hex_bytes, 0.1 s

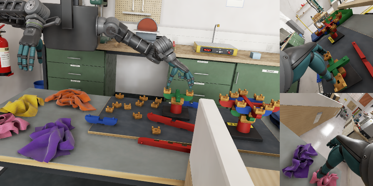R -391 244 928, 0 100 0, 2 0 -100, 96, tips 15 -12 123, 21 106 124, 4 106 125, -13 107 122. L 231 371 1193, 3 100 0, -99 3 17, 96, tips 15 9 124, 23 -104 125, 6 -104 125, -10 -41 66. Base. Camera 549, 2 34 94, 100 -7 0

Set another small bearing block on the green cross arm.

8008008008008008000008008008008008008008008008008008008007ED8227738018068E40F080679181380184D80A7FF84E801800800800800800800
